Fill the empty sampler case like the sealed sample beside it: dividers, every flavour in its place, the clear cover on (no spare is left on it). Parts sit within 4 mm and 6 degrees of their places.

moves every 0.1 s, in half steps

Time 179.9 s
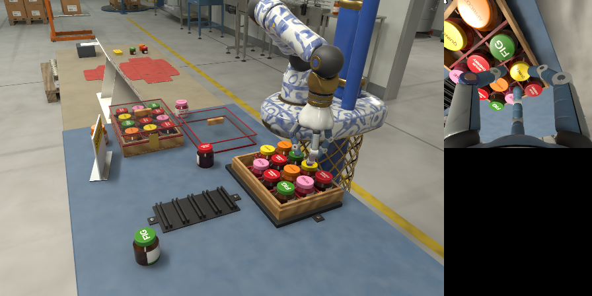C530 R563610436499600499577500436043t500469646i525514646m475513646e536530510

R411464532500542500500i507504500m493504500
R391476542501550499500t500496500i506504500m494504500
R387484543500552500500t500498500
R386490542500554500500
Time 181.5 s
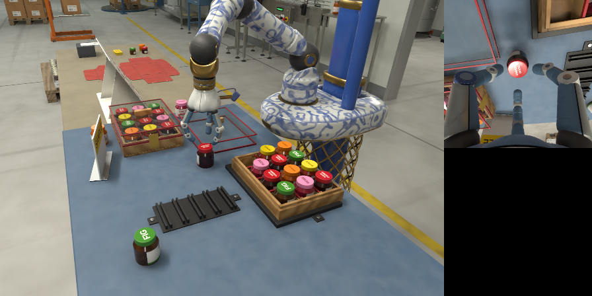C530 R494611461500600500474500403057t500463646i532518646m468518646e519529536

hold
hold
hold
R501516501i499500500
R501534501t500504499i494497499m506498499
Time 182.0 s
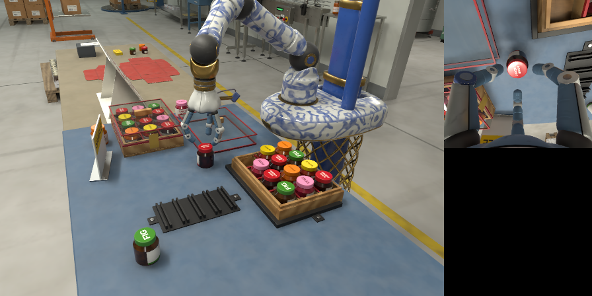C530 R494612461500600500475500403057t500463646i532518646m468518646e519530536

R500538500t500502500i498499500m501500500
R500532500t500503500i496498500m504499500
R500520500t500508498i490494497m510494497
R500510500t500501500i498499500m502499500
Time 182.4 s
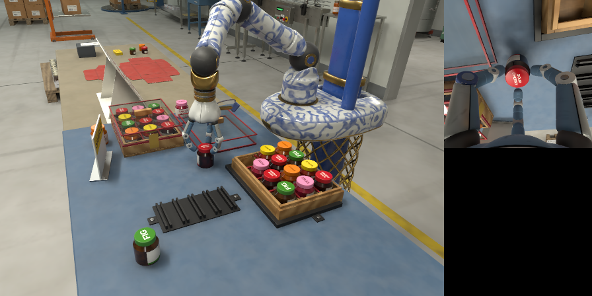C530 R494619461500600500475500403047t500468646i527515646m473516645e518532535

R501504501t500499501i502501501m498501501
Rt500496502i506503502
Rt500498501
R500500500i502501500
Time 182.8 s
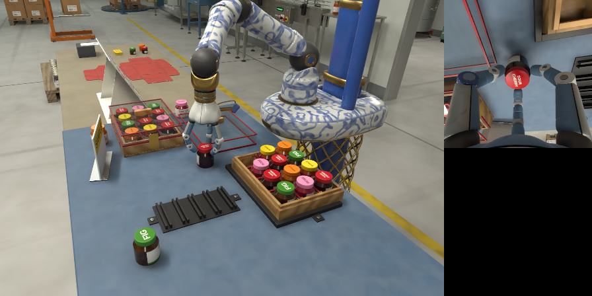C530 R494620461500600500475500403051t500466647i529516647m471517646e518532535

Rt500503500i497499500m502499500
Rt500506500i495498500m504498500
hold
Rt500506500i496497500m504498500
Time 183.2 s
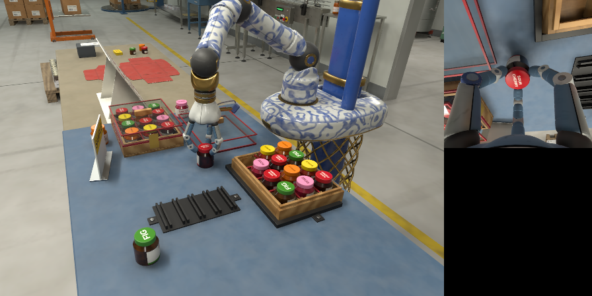C530 R494620461500600500475500403043t500471647i525515647m474515646e518532535

Rt500501500i496497500m504498500
Ri496497500
Rt500505498i496497498m503498499
Rt500512496i489494495m510494496
Rt500517494i483490492m517490492
Rt500517494i481489491m519489491
R500494500
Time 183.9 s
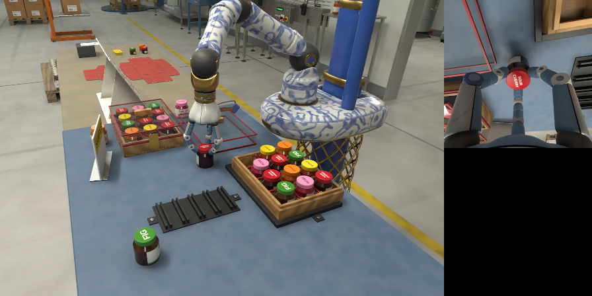C530 R494620461500600500475500403037t500474647i523514646m477514646e518532535

R503468500500504500500
R507442498500512500500i482488490
R527430492500538500500e527464500
R547432484500566500500e536458493
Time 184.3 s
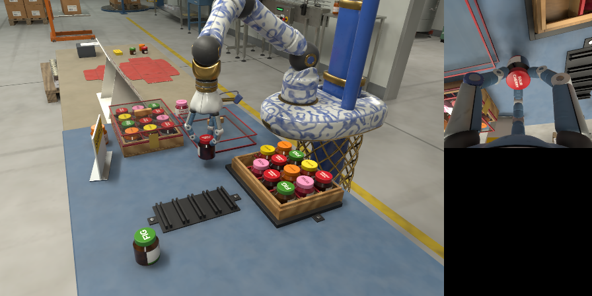C530 R495612461500600500468500405037t500474647i522514646m477514646e521528536

R560448479500580500500
R563466479500586500500
R563478479500586500500
R561482477500586500500
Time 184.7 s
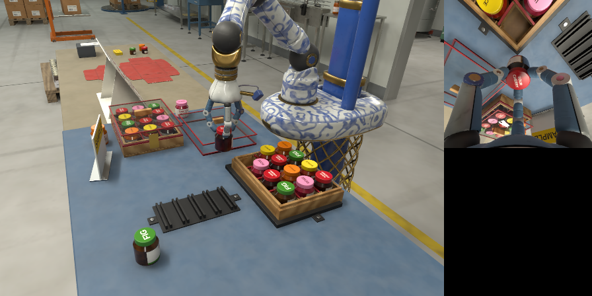C530 R510602456500600500416500446037t500474647i522514646m477514646e531519532

R561486480500586500500e539476481
R560488479499586501500e537478483
R559492480499584501500
R554500482499576499500
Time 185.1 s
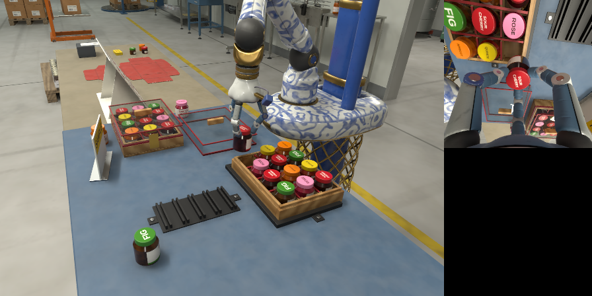C530 R523600452499600500400499506037t500474647i522514646m477514646e540514528

R535518488499548499500
R511534497500518500500
R500530500500504500500
R500516500
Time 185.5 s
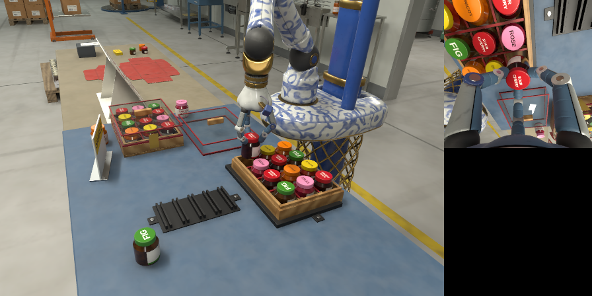C530 R527605450500600500404500528037t500474647i522514646m477514646e542514525

Ri483487491
hold
hold
R500510500
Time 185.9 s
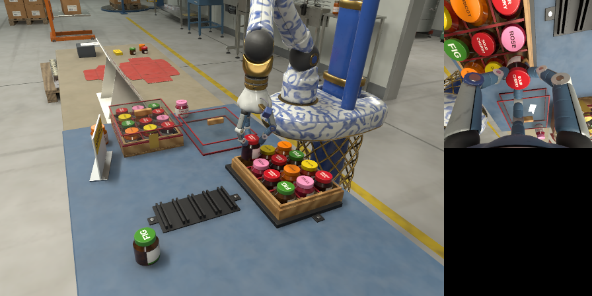C530 R527606450500600500404500528037t500474647i523513646m477514646e541514525

R501524499
R501532499500500497500
R499534499
R499536501
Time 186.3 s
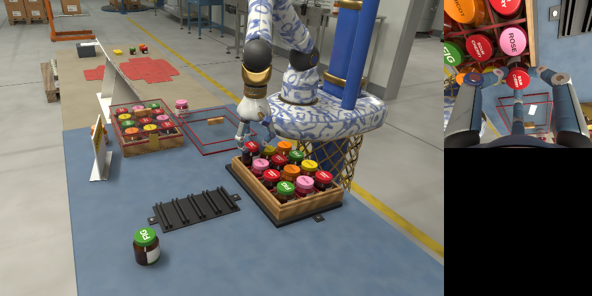C530 R527613450501600500404501528037t500474647i523513646m477514646e540517523

R500534500
R501522501
R500512500
hold
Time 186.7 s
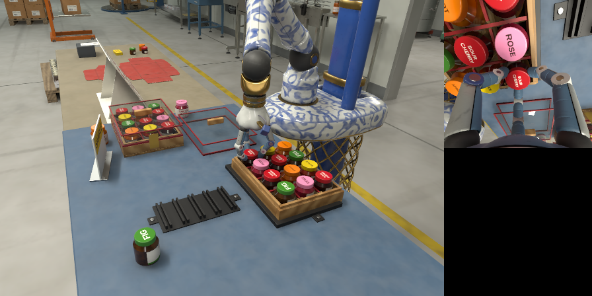C530 R527618450501600500404501528037t500474647i523513646m477514646e539518521

hold
Rt500512495i487491494m513491494
R501500501t500504498i495497498m505497498
R501496501t500499500i501500500m499500500e496500504
R499488501500498500500t500499500i501500500m499501500
R496472507500492500500t500498500i501501500m498501500
